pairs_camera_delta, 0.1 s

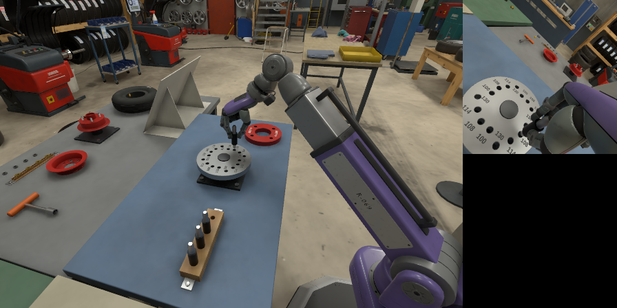R 11 -63 714, 1 81 59, -99 -8 13, 12, tips 16 34 122, 24 61 122, 6 61 122, -8 28 64, -17 31 56. Camera 492, -1 -81 -59

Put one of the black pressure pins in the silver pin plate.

position x=-1 y=+0 z=-1 rotation rx=+0.1 ry=+0.0 rz=+0.0 grip=-12 thumb thumb_x=+1 thumb_y=+9 thumb_z=-3 index index_x=-1 index_y=-5 index_z=-1 middle middle_x=+0 middle_y=-4 middle_z=-2 ring ring_x=+0 ring_y=+0 ring_z=-1 little little_x=+1 little_y=+0 little_z=+1
